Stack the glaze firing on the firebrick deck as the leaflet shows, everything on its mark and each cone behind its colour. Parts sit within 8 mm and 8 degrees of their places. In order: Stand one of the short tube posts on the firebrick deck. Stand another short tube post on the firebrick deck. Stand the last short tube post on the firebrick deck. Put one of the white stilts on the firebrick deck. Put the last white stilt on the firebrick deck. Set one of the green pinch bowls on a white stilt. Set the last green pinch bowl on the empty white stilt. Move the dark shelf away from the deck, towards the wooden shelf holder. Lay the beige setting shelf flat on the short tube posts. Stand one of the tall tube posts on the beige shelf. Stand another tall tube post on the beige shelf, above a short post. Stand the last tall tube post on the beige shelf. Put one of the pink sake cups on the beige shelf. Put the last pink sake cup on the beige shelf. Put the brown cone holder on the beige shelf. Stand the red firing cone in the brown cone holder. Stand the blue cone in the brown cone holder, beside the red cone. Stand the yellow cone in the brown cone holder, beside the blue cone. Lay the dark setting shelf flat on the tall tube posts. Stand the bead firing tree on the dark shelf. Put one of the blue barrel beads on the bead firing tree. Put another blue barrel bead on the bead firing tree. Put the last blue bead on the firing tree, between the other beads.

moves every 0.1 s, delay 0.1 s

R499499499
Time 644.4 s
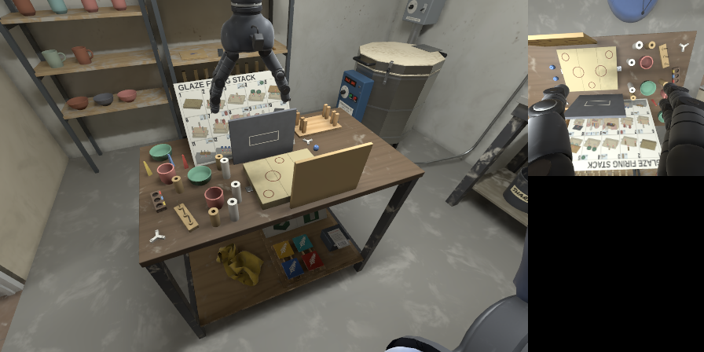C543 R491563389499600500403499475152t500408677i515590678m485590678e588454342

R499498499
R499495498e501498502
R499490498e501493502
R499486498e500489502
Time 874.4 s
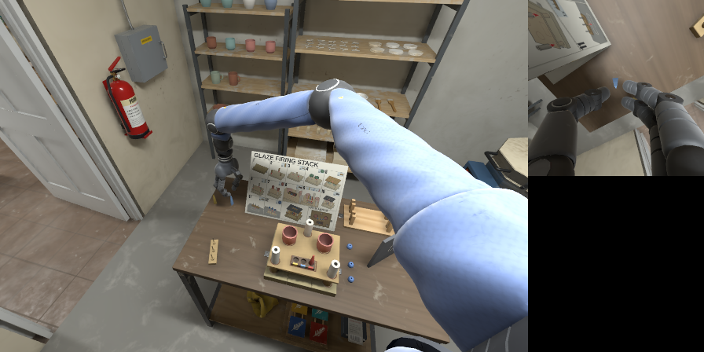C543 R459698440501600499424500435020t500478677i515520678m485521678e540567385

hold
R500499498
hold
hold
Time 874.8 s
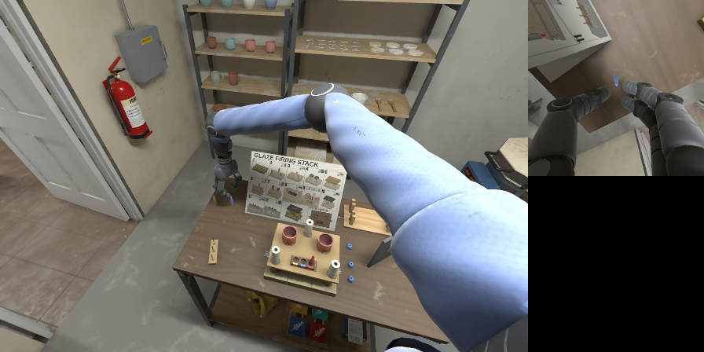C543 R458700442500600500424500435020t500478677i515520678m485521678e538568385

hold
R499507499500502500500e492506498
R499515500500504500500
R500522500500505500500
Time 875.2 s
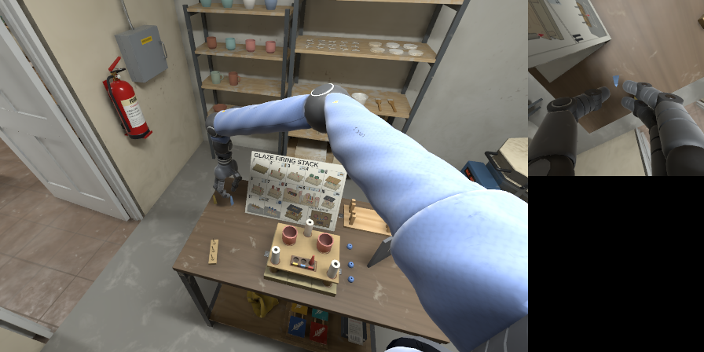C543 R458701442500600500423500436020t500478677i515520678m485521678e538569385

R500524500500504500500
R499522499500502500500
R499519498
R500514498
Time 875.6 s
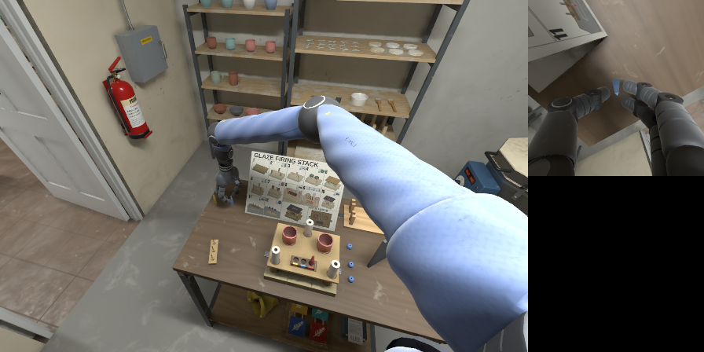C543 R458712442500600499420500440020t500478677i515520678m485521678e534576383

R500509498
R500503499
hold
hold
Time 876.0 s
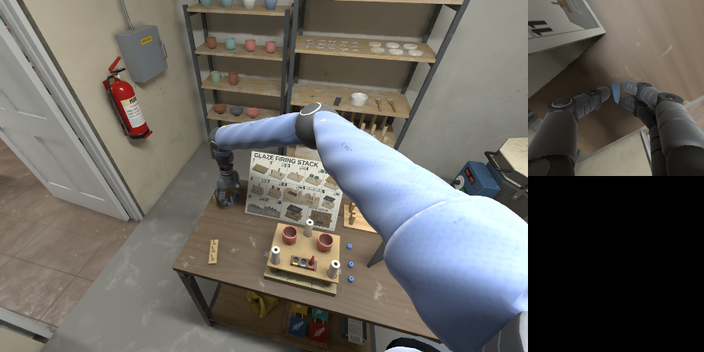C543 R458717442500600499420500440020t500478677i515520678m485521678e533580383

hold
Rt500505500i500494500m500495500
hold
Rt500505500i500494500m500495500
Rt500505500i500494500m500495500
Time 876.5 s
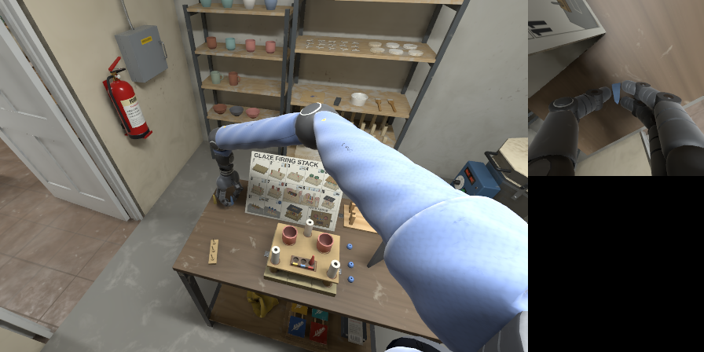C543 R458717442500600499420500440013t500482677i515517679m485518678e533580383

Rt500505500i500494500m500495500
Rt500505500i500494500m500495500
Rt500500499i500499499m500495500
Rt500499500m500495500
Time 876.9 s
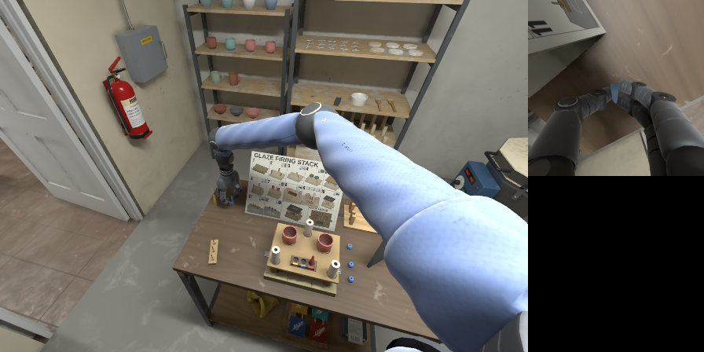C543 R458717442500600500420500440004t500486677i515512679m485512678e533580383

Rt500504498i500495498m500499499
Rt500506499m500500499
hold
Rt500504499
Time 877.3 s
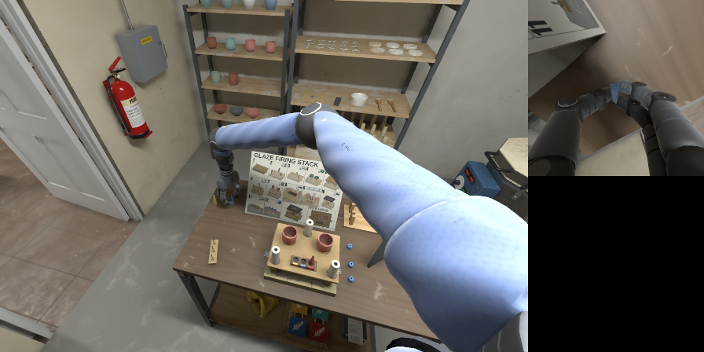C543 R458717442500600499420500440001t500487677i515512679m485509677e533580383

hold
hold
R499492499
R500484497
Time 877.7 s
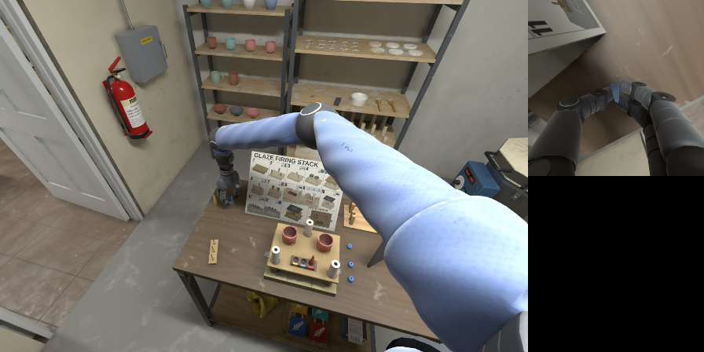C543 R458717442500600500420500440001t500488677i515512679m485509677e533580383

R503475490
R508470481500501500500e525481505
R515469469e535478506
R521472460500501501500
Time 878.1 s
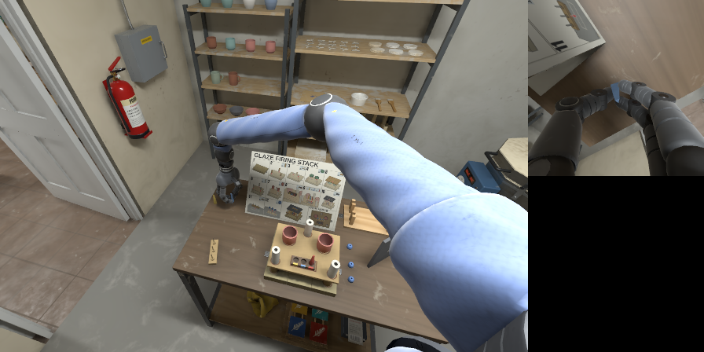C543 R460708438500600500420500440001t500488677i515512679m485509677e541573385

R526476457
R530479457500501500500
R532481457500501500500e545489498
R533481457e545489496
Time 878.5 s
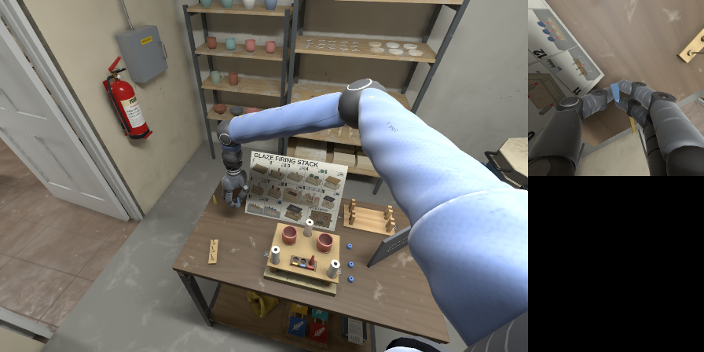C543 R470697421499600502419500442001t500488677i515512679m485509677e562566386

R533481457499501501500e546489494
R533482456
R533481457499501500500
R533481458499501500500
